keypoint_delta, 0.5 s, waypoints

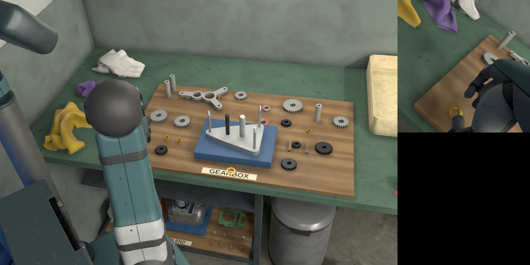R -254 900 918, -21 98 1, 12 1 99, 19, tips 17 23 106, 17 71 108, 6 44 74. Base. Camera 930, -5 67 74, 100 7 0

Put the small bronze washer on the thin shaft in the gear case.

R500516502499500497500500505t500500500i500500500m500500501 B500500500
